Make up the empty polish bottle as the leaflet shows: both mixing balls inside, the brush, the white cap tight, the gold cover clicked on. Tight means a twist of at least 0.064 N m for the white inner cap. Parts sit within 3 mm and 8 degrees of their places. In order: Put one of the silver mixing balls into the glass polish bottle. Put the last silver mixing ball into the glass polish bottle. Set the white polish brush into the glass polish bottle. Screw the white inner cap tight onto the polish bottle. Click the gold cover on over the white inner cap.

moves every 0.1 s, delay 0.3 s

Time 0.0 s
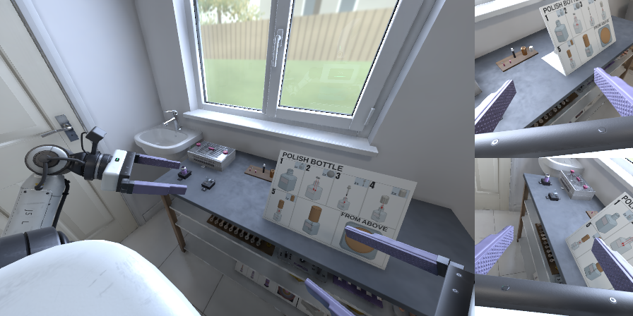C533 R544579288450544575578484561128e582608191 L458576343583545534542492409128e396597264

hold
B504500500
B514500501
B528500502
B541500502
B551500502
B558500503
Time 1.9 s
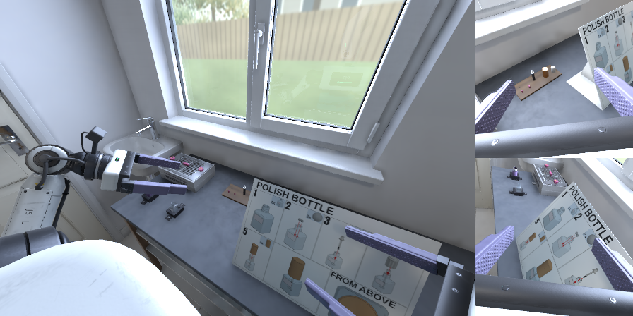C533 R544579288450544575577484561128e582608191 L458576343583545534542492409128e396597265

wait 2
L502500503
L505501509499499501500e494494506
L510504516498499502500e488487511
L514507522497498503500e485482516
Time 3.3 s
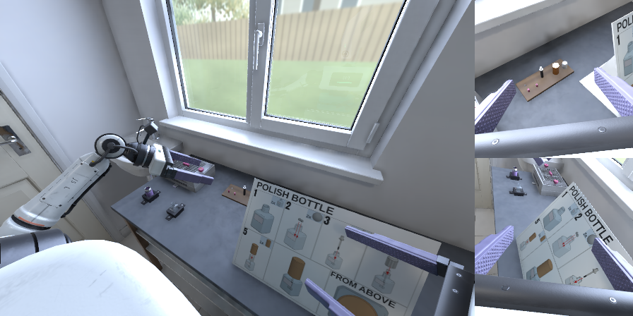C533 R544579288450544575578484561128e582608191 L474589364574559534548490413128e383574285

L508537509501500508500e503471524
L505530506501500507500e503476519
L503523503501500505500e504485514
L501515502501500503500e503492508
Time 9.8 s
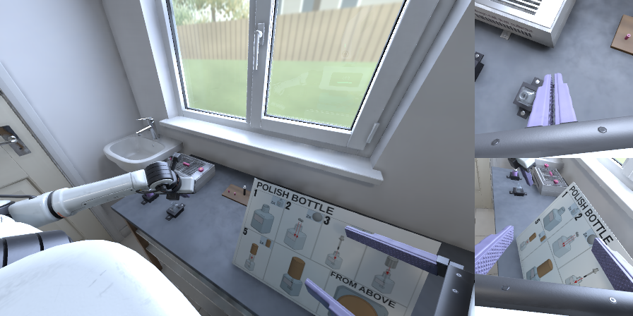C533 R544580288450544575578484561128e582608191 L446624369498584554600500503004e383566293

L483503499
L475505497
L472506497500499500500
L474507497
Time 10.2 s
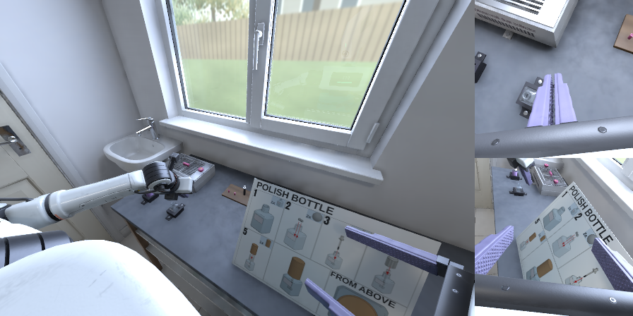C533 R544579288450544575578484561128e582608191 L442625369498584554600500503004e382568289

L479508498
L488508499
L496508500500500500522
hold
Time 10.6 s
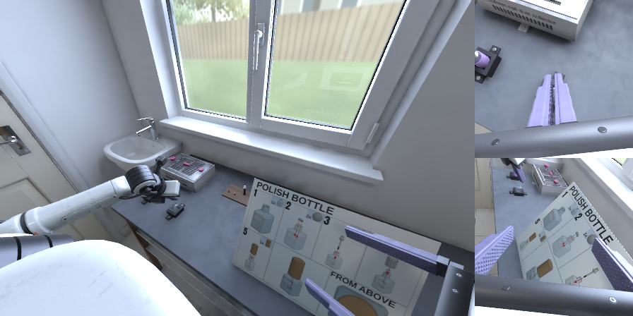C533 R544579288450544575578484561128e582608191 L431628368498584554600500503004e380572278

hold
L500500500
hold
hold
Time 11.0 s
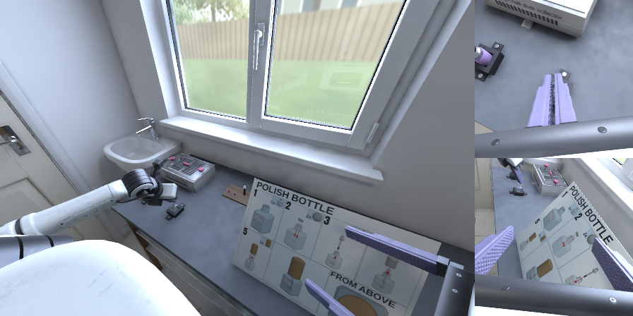C533 R544580288450544575578484561128e582608191 L430630368498584554600500503020e380572277

hold
hold
hold
hold
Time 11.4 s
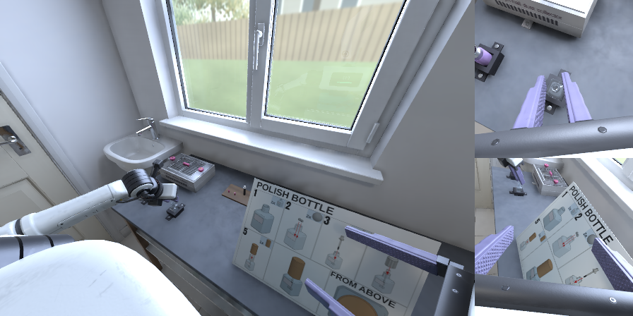C533 R544579288450544575578484561128e582608191 L430630368498584554600500503026e380572277

L504494501502501498540e498498497
L511487503504502496540
L527484507506504494540
L542483513507505493540
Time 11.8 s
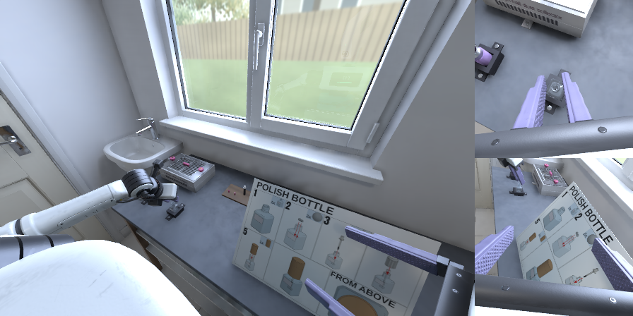C533 R544579288450544575578484561128e582608191 L431629368499584555600499503026e380572276

L550484517506506494540e508498531
L551486519505506495540e510491540
L551487520504506496527e513485545
L550487520503506497500e515479547
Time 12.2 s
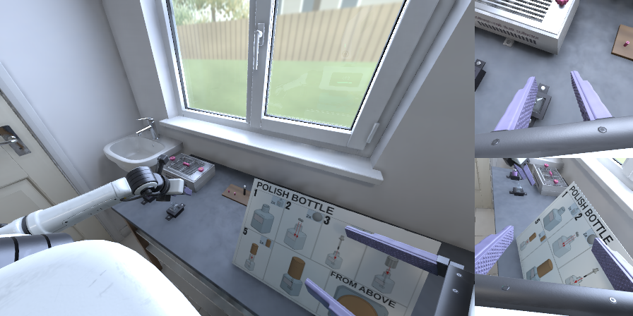C533 R544579288450544575578484561128e582608191 L447622373511578562599490495073e382572283

L542489517502506498500e515477541
L534492514501505498500e515484531
L531493513500505499500e518505521
L535492514500506500500e527529516
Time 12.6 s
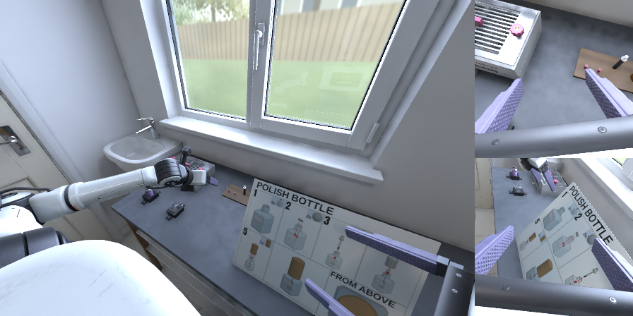C533 R544579288450544575578484561128e582608191 L467616381519574564598487487100e388564303

L544492514500508500500e535534518
L549492514500509500500e539526521
L552491513500511501500
L554493509500513502500
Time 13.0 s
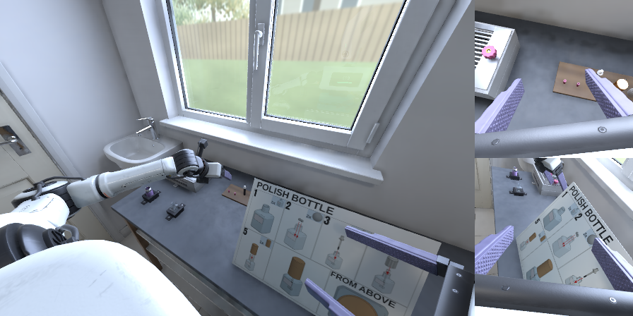C533 R544579288450544575578484561128e582608191 L483613387524574562597487478100e400572312

L554496505499514504500
L551500499498516505500
L547503493498517506500
L538508489497517506500
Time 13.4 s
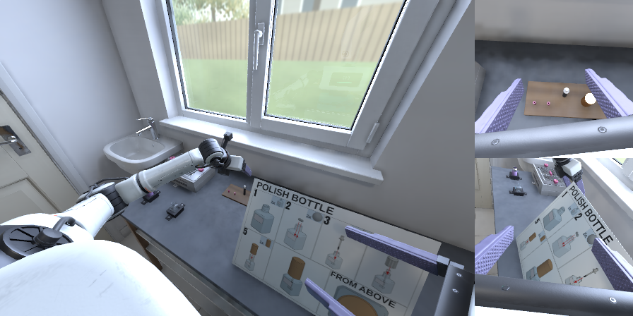C533 R544579288450544575578484561128e582608191 L506611392532576556591490461100e420580321

L531511486497517506500
L522513486497516506500
L514514488497514506500
L508512491497512505500
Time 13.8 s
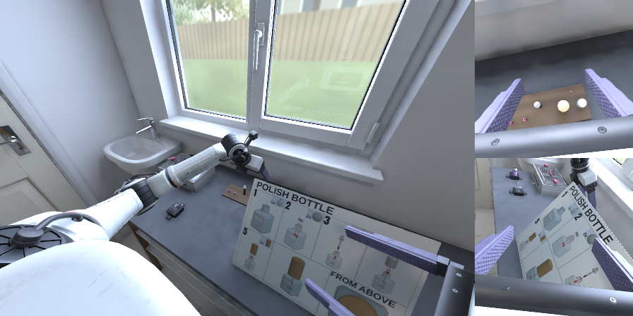C533 R544579288450544575578484561128e582608191 L524614387537582543579497439100e434580326

L504509495498508503500
L502505498499504502500
hold
hold
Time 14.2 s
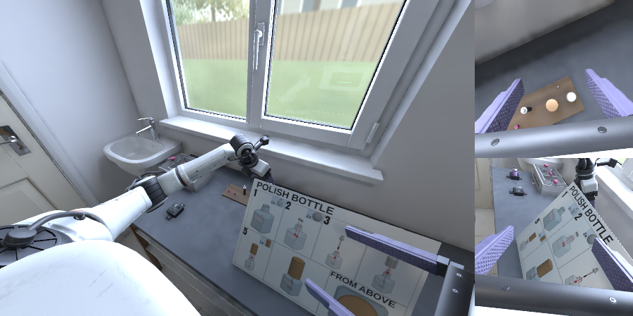C533 R544579288450544575578484561128e582608191 L528619384538586533567499426100e438579327

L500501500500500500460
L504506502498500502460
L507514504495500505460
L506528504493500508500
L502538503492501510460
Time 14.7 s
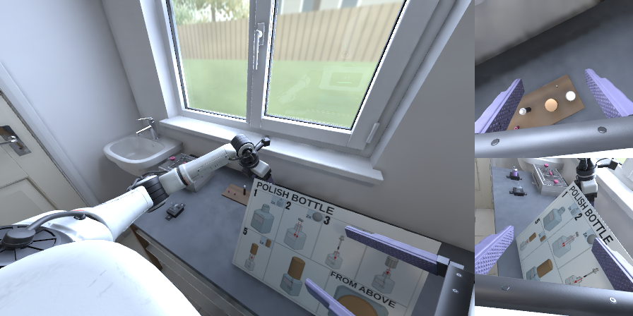C533 R544579288450544575578484561128e582608191 L529620384537587532566500425100e441579328

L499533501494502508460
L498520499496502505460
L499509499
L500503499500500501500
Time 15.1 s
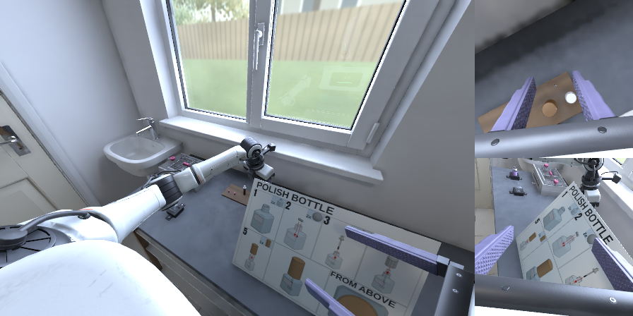C533 R544579288450544575578484561128e582608191 L531633385526594522565500424060e452579328

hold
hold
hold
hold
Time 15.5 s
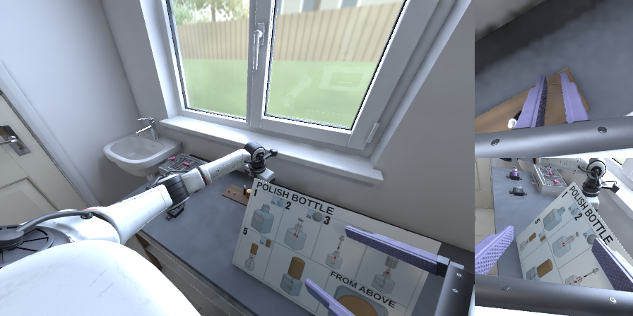C533 R544579288450544575578484561128e582608191 L530636385523595519564500423020e453579328

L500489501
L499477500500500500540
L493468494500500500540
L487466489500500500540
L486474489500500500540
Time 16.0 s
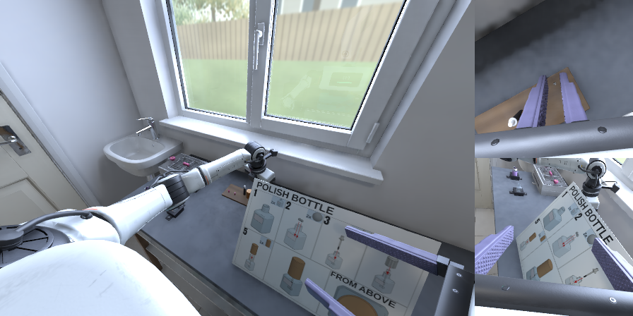C533 R544579288450544575578484561128e582608191 L530633385523595520564500423020e453577329

L489484491499500500540
L494494495499500500540
L498498499499500500540
hold
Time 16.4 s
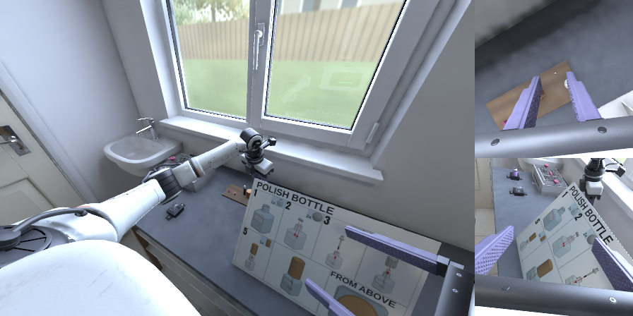C533 R544579288450544575577484561128e582608191 L525621381524595520564500423060e446575331

hold
hold
hold
hold
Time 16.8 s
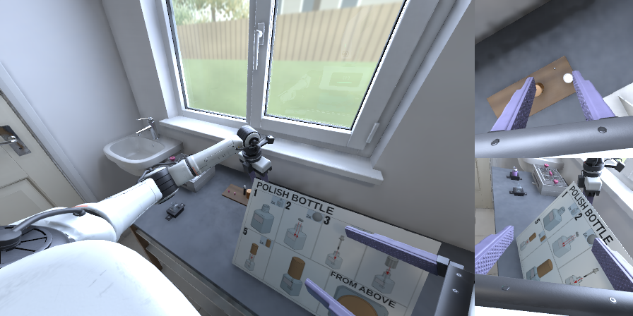C533 R544579288450544575578484561128e582608191 L524620380524595519564499423060e446574331

hold
hold
hold
L502502500501503499460
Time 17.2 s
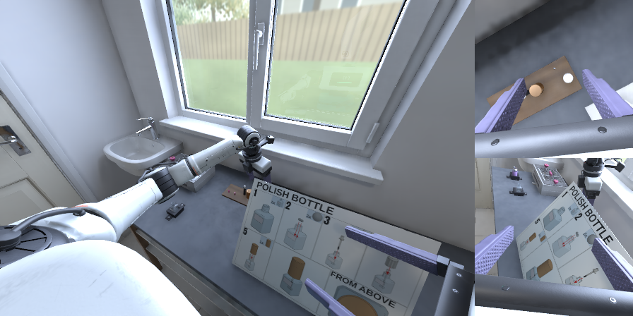C533 R544579288450544575578484561128e582608191 L524620380524595519564499423100e446574331

L503505501501506497460
L505511504501509494460
L506517507502511492500
L507519507503513491500
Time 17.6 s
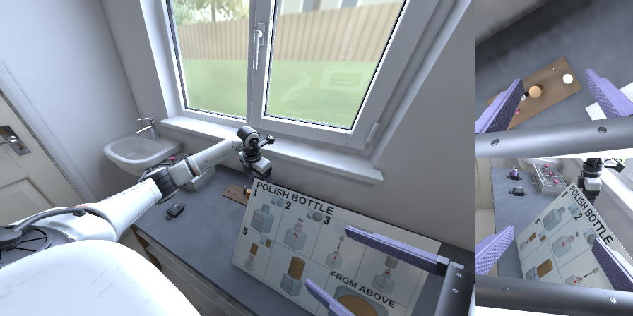C533 R544579288450544575578484561128e582608191 L525621380526595519561499420100e445575330

L508518506504513491460
L507516505505513491460
L506515504506512491460
L504513502506511491461e491512491
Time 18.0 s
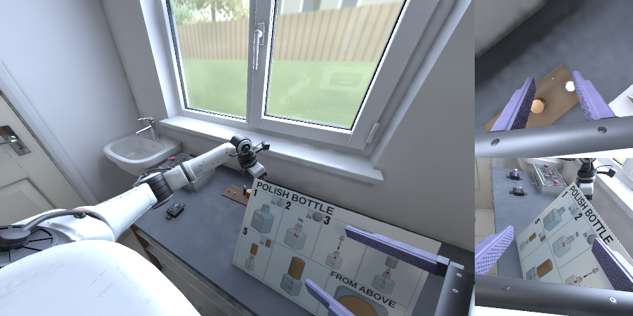C533 R544579288450544575578484561128e582608191 L528628383541590516544496410060e441579328

L503511501505509492500
L503508500504507494500
L501505500503504497500
L501502500501502498500
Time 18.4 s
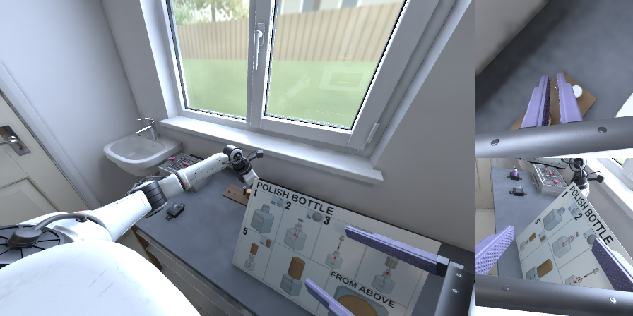C533 R544580288450544575578484561128e582608191 L530634384555582515528499404014e437583325

hold
L500500500500500500500
hold
L500501500
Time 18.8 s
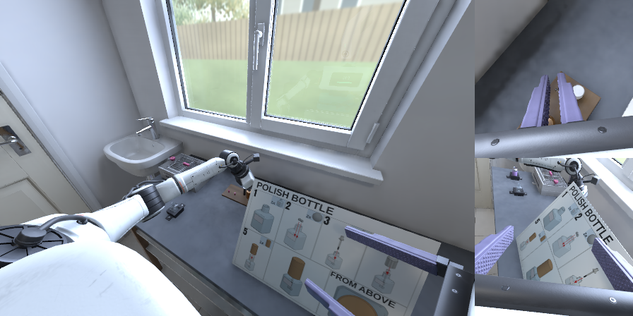C533 R544580288450544575578484561128e582608191 L531636384558580514524500403014e436584324

L500508500
L500516501
L499519501
L500515500
L500509499
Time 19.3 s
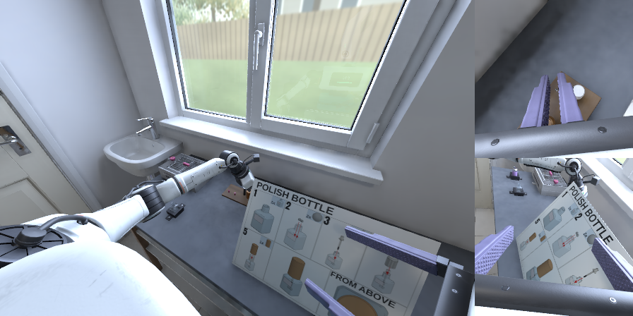C533 R544580288450544575578484561128e582608191 L531638384558580515524500403014e437585323

hold
hold
L500501500500500500486
hold
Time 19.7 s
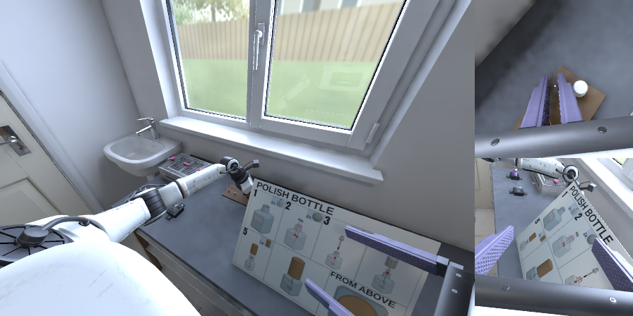C533 R544580288450544575578484561128e582608191 L531643384558580515524500403014e437586322

hold
hold
hold
hold
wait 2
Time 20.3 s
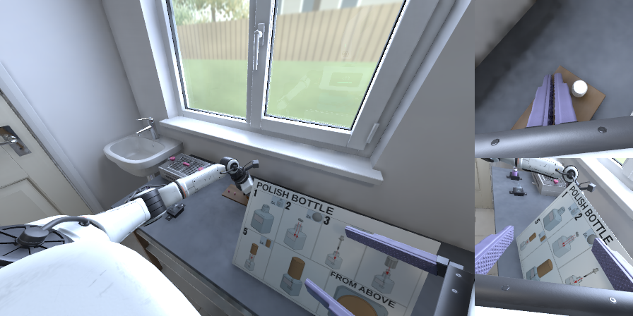C533 R544580288450544575578484561128e582608191 L531643384558580515524500403004e437586322

L498492501500498501500
L494482502499494503500
L486471503498490504500
L476466504498486505500
L466466504498484505500
L458470502498484505500
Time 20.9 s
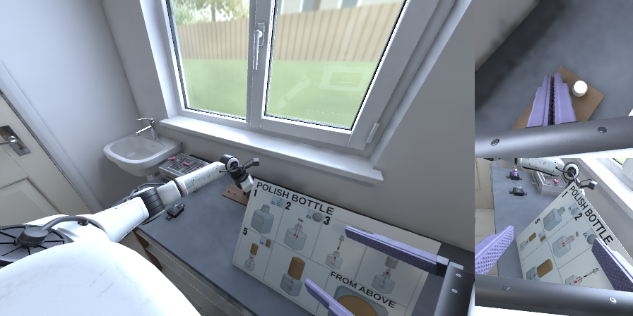C533 R544580288450544575578484561128e582608191 L529638385555582517530500405004e434584324

L453476500498485504500
L450480498498485504500
L449485495498485503500
L448489493498486503500
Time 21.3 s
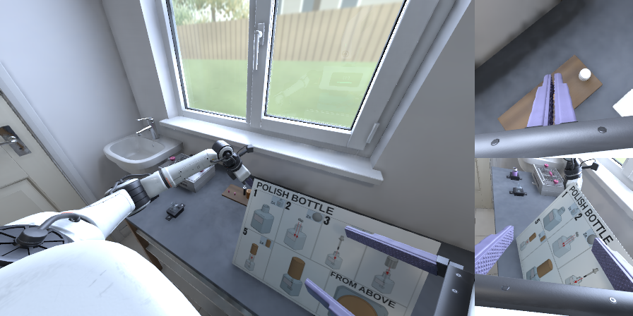C533 R544580288450544575577484561128e582608191 L513624386544586527552501415004e421577324

L447493490498486502500e459474484
L448495489499485502500
L452498489500486501500
L458500489500488501500
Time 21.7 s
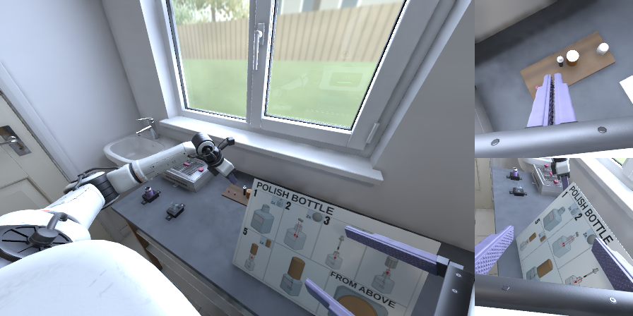C533 R544580288450544575577484561128e582608191 L490618383533588534570502428004e403567318

L460502488500488501500e483417490
L457504487500487500500e495413489
L452506486500485499500e500429484
L449507486501483499500
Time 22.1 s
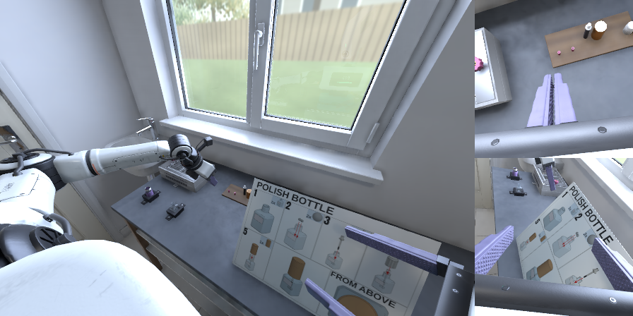C533 R544579288450544575577484561128e582608191 L470617378524588540583503444004e391539312

L451509486502482499500
L455511488502482499500
L461512490502482499500
L468513493502482499500
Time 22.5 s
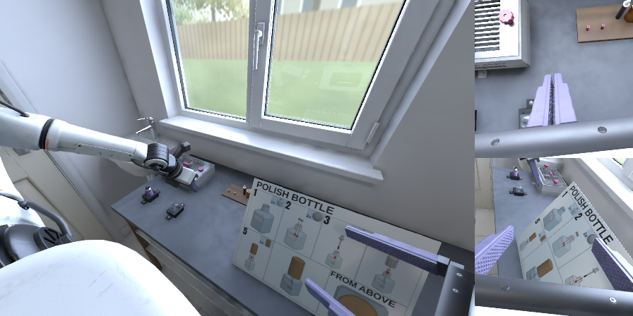C533 R544579288450544575578484561128e582608191 L449619372515587547594503465004e390515304

L476513496503483498500
L485512498503486498500
L492510499502490499500
L497509499
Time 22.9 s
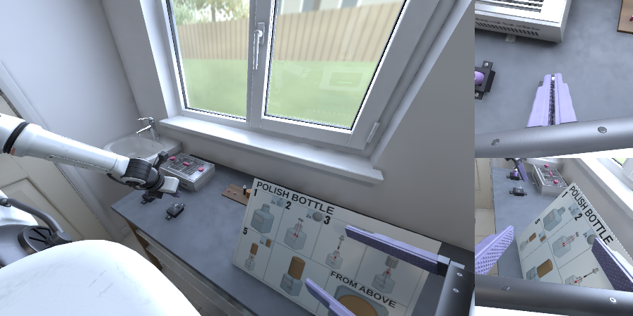C533 R544579288450544575577484561128e582608191 L434625368504585552600501491004e387516301

L499507500500499501522
hold
hold
hold
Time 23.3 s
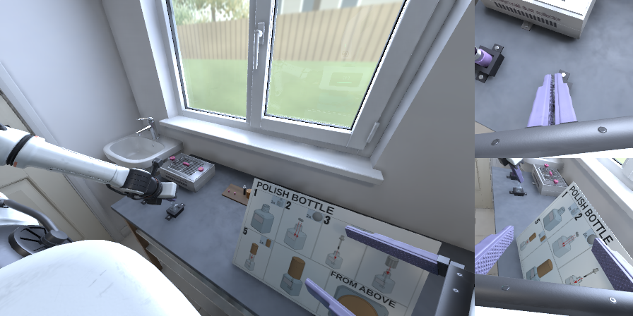C533 R544579288450544575578484561128e582608191 L431629368499584554600500503004e386520302

hold
hold
hold
hold
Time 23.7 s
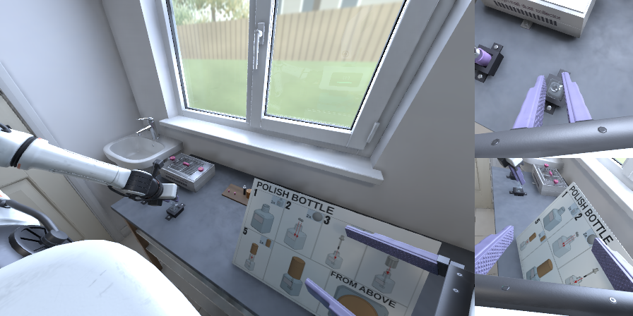C533 R544579288450544575578484561128e582608191 L431629368498584554600500502026e386520302

hold
hold
hold
L504491501500502500500
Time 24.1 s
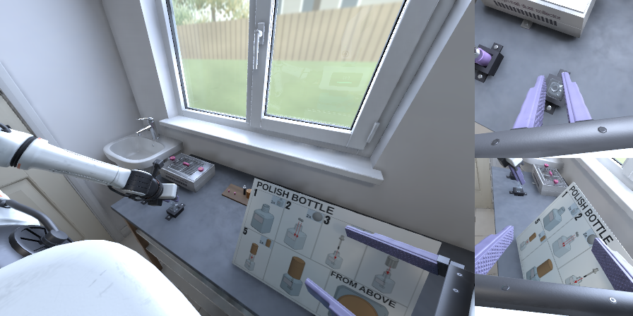C533 R544579288450544575578484561128e582608191 L431629368498584554600500502026e386520302

L510482503501505500500
L525479507501507500500
L540480511501509500500
L547484514501509500500
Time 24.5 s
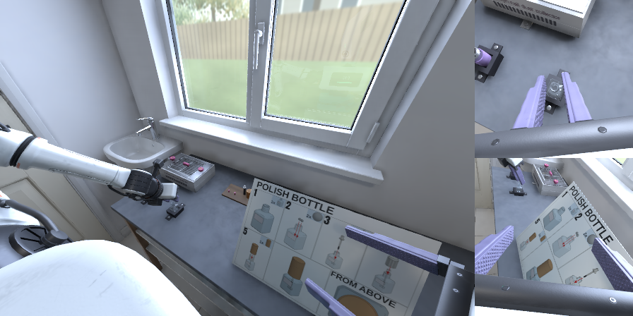C533 R544579288450544575578484561128e582608191 L432627368499584554600501500026e387518301

L549488515502507500500
L550491516502506500500
L551493517501506500500
L551495516501506500500
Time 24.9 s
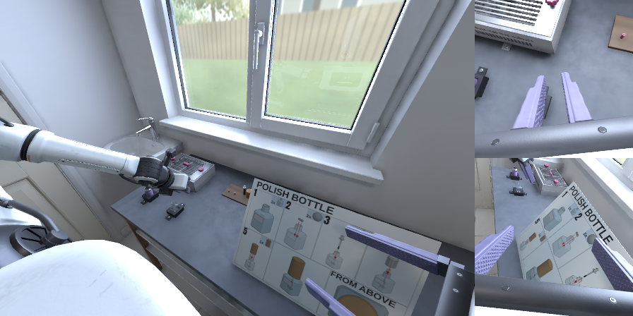C533 R544579288450544575578484561128e582608191 L449619373506583555599501488026e388527307

L551497516501506499500
L551500517501506499500
L551502516502506499500
L551505516502506500500
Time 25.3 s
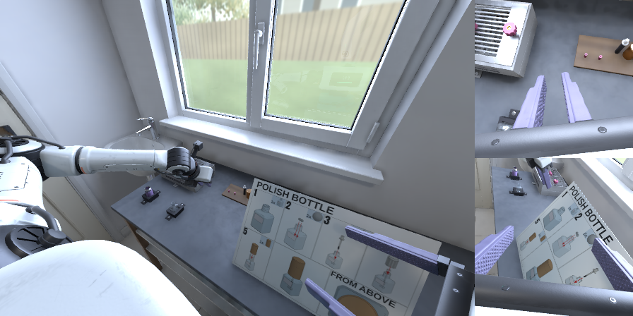C533 R544579288450544575578484561128e582608191 L471616380511583555598501479026e396554316

L550507515501507500500
L546511514501507499500
L540515512501507498500
L527514508502507498500
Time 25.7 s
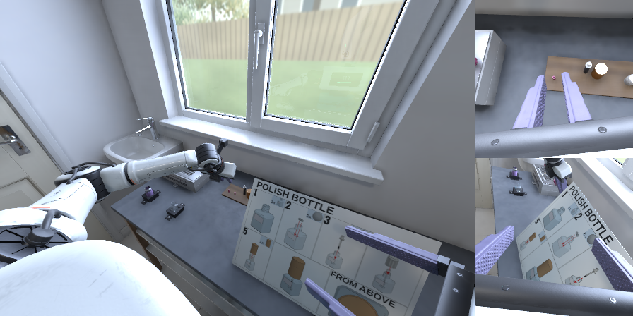C533 R544579288450544575578484561128e582608191 L493618387516582555595501470026e415571324

L514512504502506499500
L504507501
L501503500
hold
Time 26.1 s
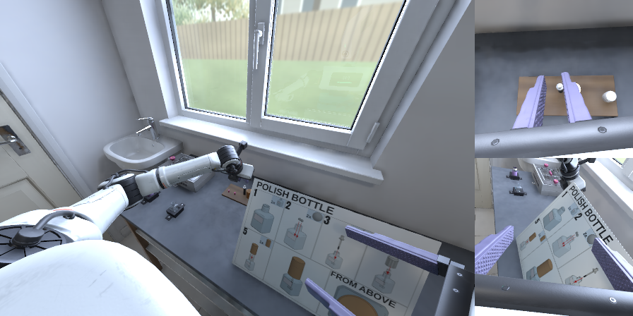C533 R543579288450544575578484561128e582608191 L508623392523581554592500460026e424576325

hold
hold
hold
L500506499
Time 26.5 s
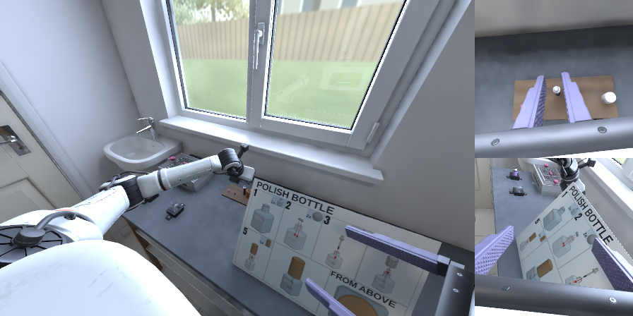C533 R544579288450544575578484561128e582608191 L509625392524581554591500459026e424576325

L500512499
L501513500
L500510501
L500506500
hold
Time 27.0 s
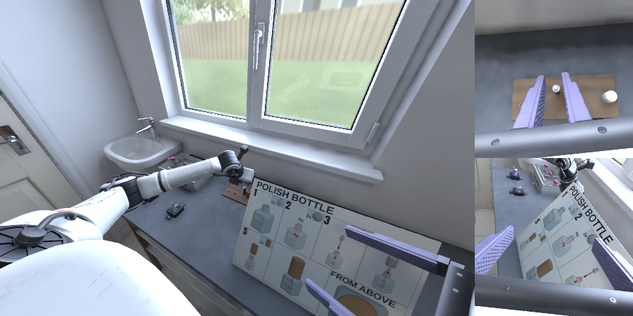C533 R544579288450544575578484561128e582608191 L509628392524581554591500459026e424578324

hold
L500500500499500500474
hold
hold
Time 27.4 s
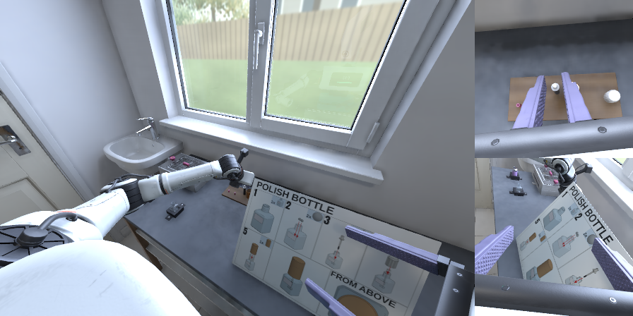C533 R544579288450544575578484561128e582608191 L509630392524581554591500459026e424578324

hold
hold
hold
hold
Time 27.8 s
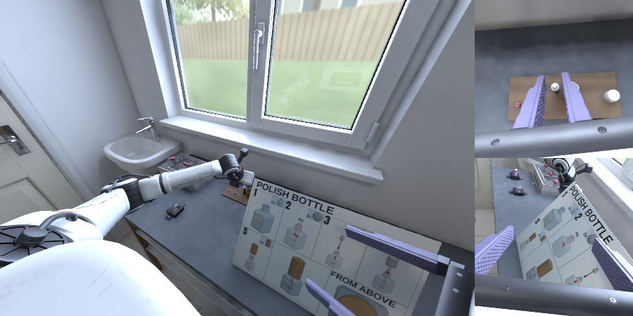C533 R544579288450544575578484561128e582608191 L509630392524581553591500459016e424578324

hold
L500493500
L500486500
L500476500
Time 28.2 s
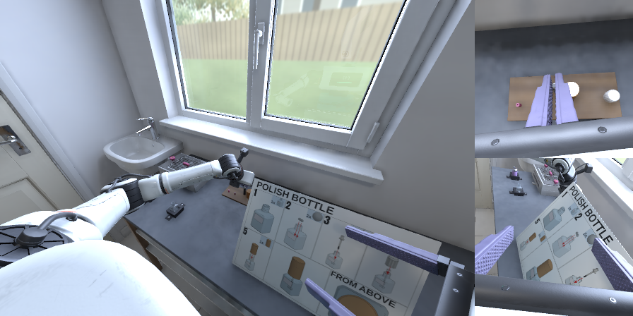C533 R544579288450544575578484561128e582608191 L509630392524581553591500459006e424578324

L497469500500499500500
L485468496499494500500
L470470492498489501500
L459476488498488501500
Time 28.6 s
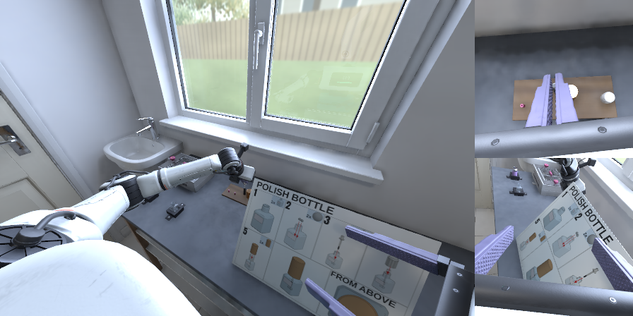C533 R544579288450544575578484561128e582608191 L508620392524581554591500459006e424575326

L454482486498489501500
L451488484498491501500
L450491484499492501500e458465485
L450493484499492500500
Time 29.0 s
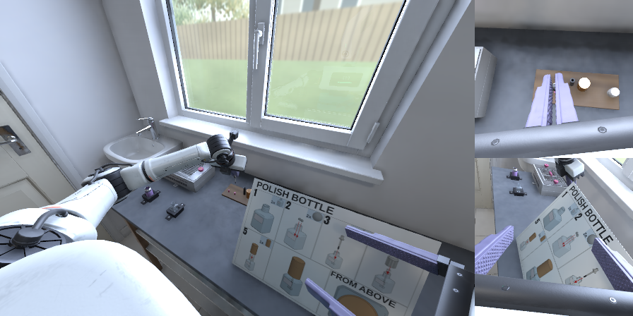C533 R544579288450544575577484561128e582608191 L493609387515582555597500475006e413568324

L450495483499492500500
L450498483499492500500
L450500484500492501500
L450503484500492501500
